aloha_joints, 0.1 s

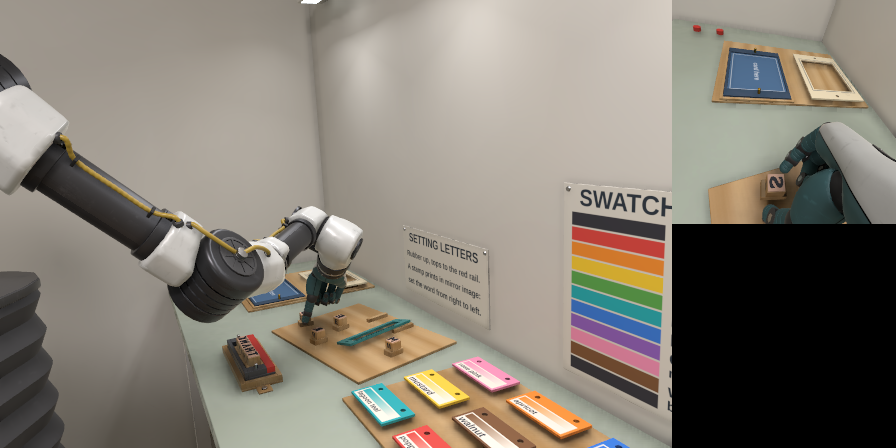R joints 20 39 73 65 -64 -10, 514 -429 33, -2 39 -92, 100 3 -1, 23, tips 15 20 125, 15 73 126, 7 43 74, -10 40 66, -21 39 59. Torso joints 423. Base. Camera -500 -644 409, 97 14 -18, 12 -99 -7
[0.345, 0.680, 1.269, 1.139, -1.120, -0.179, 0.23, 0.015, 0.020, 0.125, 0.015, 0.073, 0.126, 0.007, 0.043, 0.074, -0.010, 0.040, 0.066, -0.021, 0.039, 0.059, 0.423, 0.000, 0.000, 0.000]

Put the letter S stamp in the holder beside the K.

[0.191, 0.670, 1.466, 0.898, -0.964, 0.262, 0.24, 0.015, 0.020, 0.125, 0.015, 0.073, 0.126, 0.007, 0.043, 0.074, -0.010, 0.040, 0.065, -0.021, 0.039, 0.059, 0.423, 0.000, 0.000, 0.000]
